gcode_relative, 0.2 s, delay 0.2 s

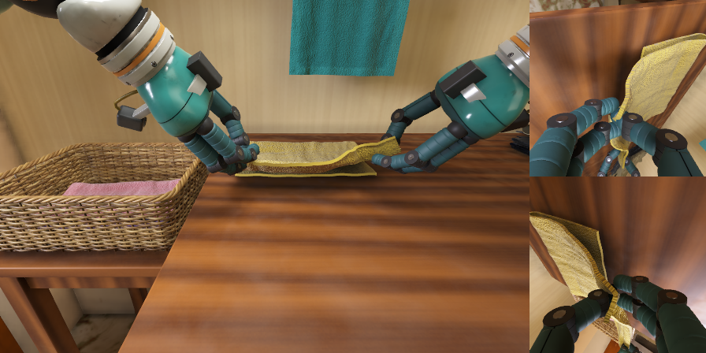R 516 -171 843, 47 48 -74, -84 -2 -54, 0, tips 0 -6 146, 12 4 146, -12 5 147. L 497 27 852, 47 -50 -73, 84 0 54, 0, tips 0 1 144, 12 -7 147, -12 4 142. Base. Head 0 24. Camera 190 0 956, 91 0 -41, 0 -100 0

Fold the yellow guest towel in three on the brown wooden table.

T1 G91 G1 X-10.3 Y1.0 Z-10.2 A-0.1 B0.8 C-0.3 S0.0
T2 G91 G1 X-11.3 Y-0.2 Z-11.2 A0.2 B0.9 C0.3 S0.0
